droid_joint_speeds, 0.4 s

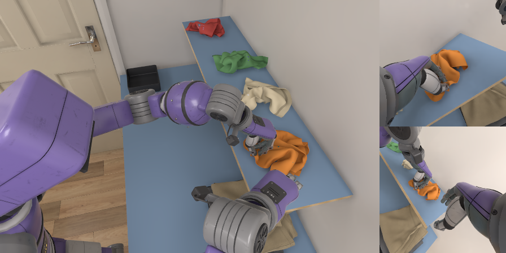R joints 100 33 -43 101 60 -84 24, 584 -76 1195, 22 13 -97, 84 47 26, 55, tips 14 12 124, 21 82 125, 4 82 125, -13 82 121. L joints 102 23 -53 81 46 -90 38, 645 92 1115, 2 -1 -100, -100 8 -2, 0, tips 20 -40 124, 22 -54 123, 5 -44 115, -11 -42 111. Torso joints 451. Base. Camera 384 -259 1700, 13 64 -76, 97 -23 -3

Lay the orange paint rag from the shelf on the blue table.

[0.00, 0.00, 0.00, 0.00, 0.00, 0.00, 0.00, 0.42, 0.000, 0.000, 0.000, 0.000, 0.000, 0.000, 0.000, 0.000, 0.000, 0.000, 0.000, 0.000, 0.03, 0.04, 0.05, 0.06, 0.06, -0.01, -0.10, 1.00, 0.000, 0.000, 0.000, -0.001, 0.003, -0.002, 0.000, 0.000, 0.000, 0.000, 0.000, 0.000, 0.000, 0.000, 0.000, 0.000]
